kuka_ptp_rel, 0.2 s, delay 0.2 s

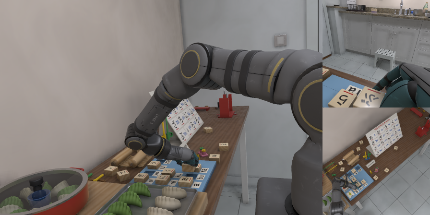R joints 37 72 14 62 118 -83 14, 396 -380 65, -1 -65 -76, -100 1 0, 22, tips 13 15 105, 12 60 105, 6 38 53. Torso joints 590. Base. Camera 156 390 404, 37 -91 -18, -93 -36 -10

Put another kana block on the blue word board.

PTP_REL {A1 -0.15, A2 1.76, A3 -0.17, A4 -1.34, A5 -0.20, A6 0.40, A7 0.25}
GRIP(6.6)
